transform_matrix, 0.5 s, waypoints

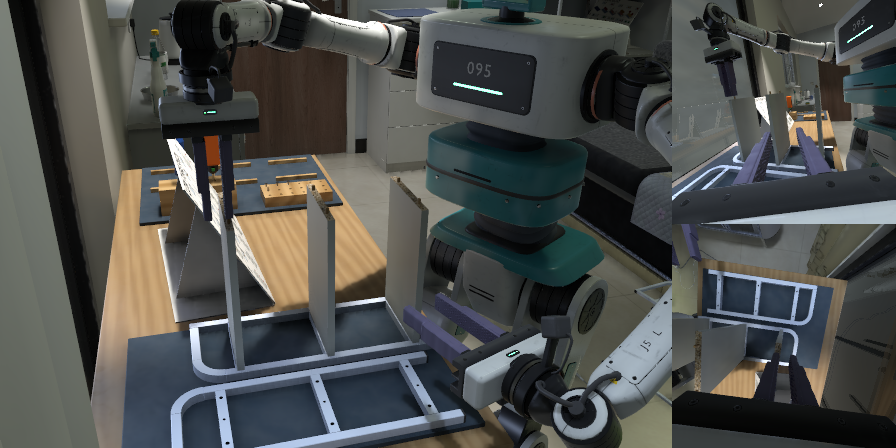R 602 -113 299, 0 0 -100, 88 -47 0, 18. L 456 169 197, -17 -99 0, -99 17 2, 45. Base. Camera 1042 621 675, -61 -67 -43, -74 68 0
right matrix: 0.471 0.882 -0.003 0.602 0.882 -0.471 0.003 -0.113 0.002 -0.004 -1.000 0.299; gripper: 0.018
left matrix: 0.015 -0.986 -0.169 0.456 -0.004 0.169 -0.986 0.169 1.000 0.015 -0.001 0.197; gripper: 0.045
base: 0.000 0.000 0.000

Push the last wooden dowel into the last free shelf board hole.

right matrix: 0.471 0.881 0.044 0.546 0.882 -0.470 -0.014 -0.177 0.008 0.046 -0.999 0.329
left matrix: 0.014 -0.986 -0.169 0.456 -0.004 0.169 -0.986 0.169 1.000 0.014 -0.002 0.198
